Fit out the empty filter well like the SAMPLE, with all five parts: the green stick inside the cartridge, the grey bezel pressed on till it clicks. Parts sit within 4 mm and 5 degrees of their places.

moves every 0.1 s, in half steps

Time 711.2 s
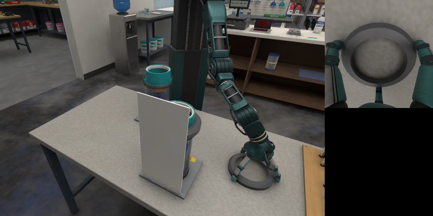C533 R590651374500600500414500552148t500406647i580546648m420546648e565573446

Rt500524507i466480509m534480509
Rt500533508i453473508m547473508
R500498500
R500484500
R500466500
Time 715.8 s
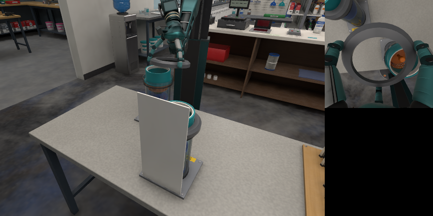C533 R509566450493598481465516593148t500409648i579545648m422545648e523566512

B471500467
R501502494 B483500479
hold
R502504492
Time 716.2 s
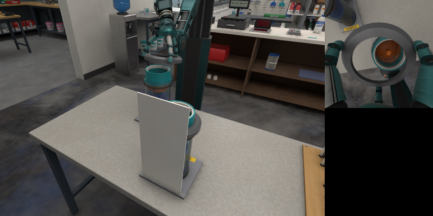C533 R503566461491598481471516595148t500409648i579545648m422545648e521566522

hold
hold
hold
hold
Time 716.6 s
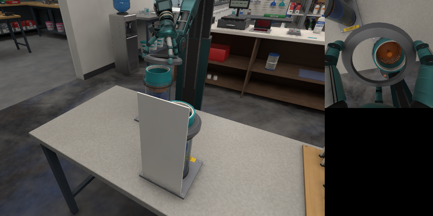C533 R503567460491598482471515595148t500409648i579545648m422545648e521566522

hold
hold
R486520515509500496500
R472540533515500492500
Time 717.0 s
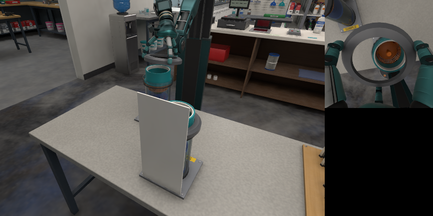C533 R502568461492598484472513595148t500409648i579545648m422545648e520566522

R469554538515500492500
R475556530510500494500
R489546517t500532507i454473507m545475507
R497530505503500499500
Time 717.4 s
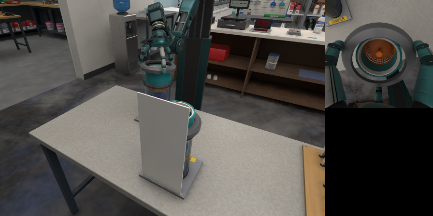C533 R497579468497600492472507596148t500409648i579545648m422545648e519570528

R500518496
R498512495
R499514497
R500518500503500499500
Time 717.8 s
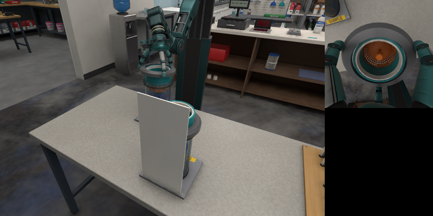C533 R497583467497600492472507596148t500409648i579545648m422545648e520571529

R500524500509500496500
R500530500512500495500
R500532500509500496500
R500530500
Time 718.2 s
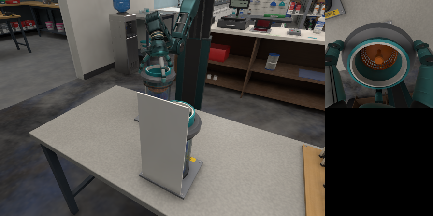C533 R497589467500600499472501596148t500409648i579545648m422545648e520571529

R500516500
hold
hold
R502506501
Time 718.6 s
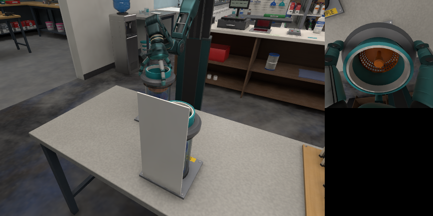C533 R497591467500600499472501596148t500409648i579545648m422545648e521572530

R502514501
R502518501
R502524501
R500528500
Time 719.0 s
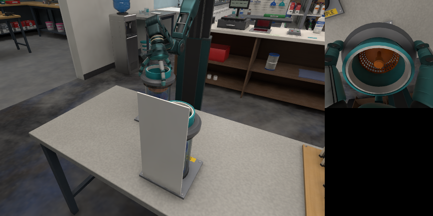C533 R497592467500600498472501596148t500409648i579545648m422545648e521572530

R500530500
R502530501
R502528501
R502518501
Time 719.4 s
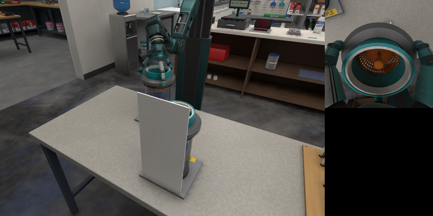C533 R497592467500600499472501596148t500409648i579545648m422545648e521572530

R502508501
R502498501
R502490501
R502490501
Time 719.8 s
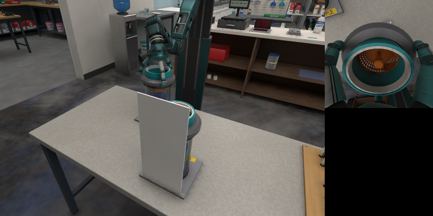C533 R497592467500600500472501596148t500409648i579545648m422545648e521572530

R502490501
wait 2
R502494501t500516505i477487507m522487507
R502496501t500499500i500500501m500500501
R502498501t500499499i501500499m499500499
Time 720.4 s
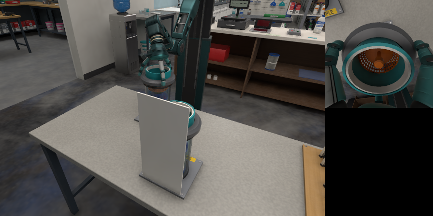C533 R497592467500600499472501596148t500407647i580546648m420546648e521572530

Rt500499499i501501499m499501499
Rt500499498i501501498m499501498
R501496503t500498498i501501498m498501498
R499478502t500490493i507504494m492505494
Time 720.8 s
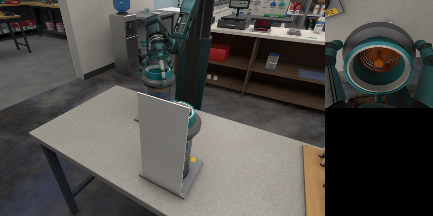C533 R497591467500600499472501596148t500405645i582547646m419547646e521572530

R502454501t500489493i510506493m490506493
R507430499491496504500t500492495i508504495m493504495
R517418498483492507500i503502498
R533416497479490510500
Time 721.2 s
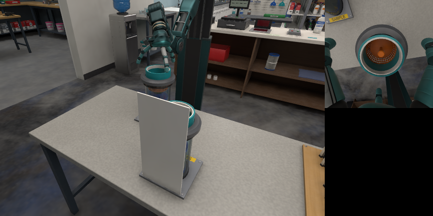C533 R499576466497600491469508595148t500396639i590552640m411551640e519569526

R548420493476490512500t500501501
R559430494474488511500
R562440498475488510500
R553454502481490506500
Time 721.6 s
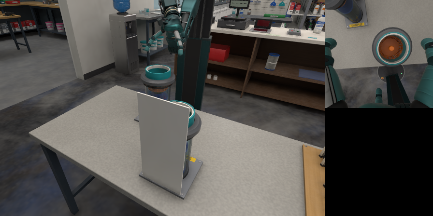C533 R511561465490595472460522589148t500397640i590552640m411552640e523569524

R537468503487492503500
R519484503495494502500
hold
R501500498
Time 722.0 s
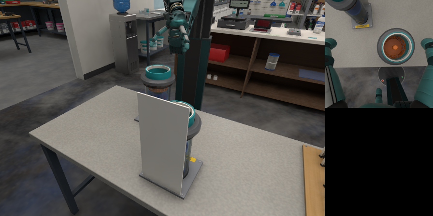C533 R515558465490594468457525587148t500397640i590552640m411552640e524569523

hold
hold
hold
hold
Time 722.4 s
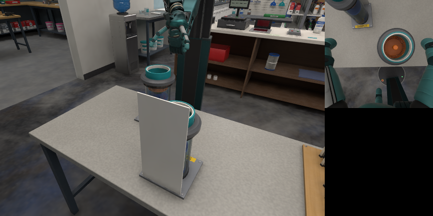C533 R515558465490594468457525587148t500397640i590552640m411552640e524569523

hold
hold
hold
hold
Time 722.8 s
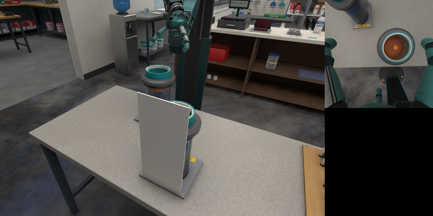C533 R515558465490594468457525587148t500397640i590552640m411552640e524569523

done
